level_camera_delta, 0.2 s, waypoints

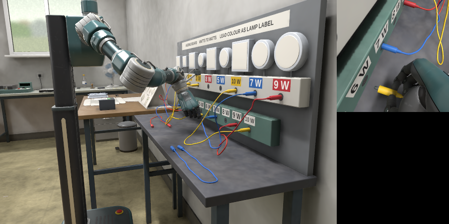R 130 232 1140, 30 86 42, 27 34 -90, 2, tips 18 34 106, 18 56 108, 6 45 63, -10 43 56, -22 42 51. Base. Camera 1085, 0 18 98, 100 3 0

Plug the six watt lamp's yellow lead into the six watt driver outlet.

R508498500501504495498t501507497i501494497m500500500r500500500l500500500 B500500500
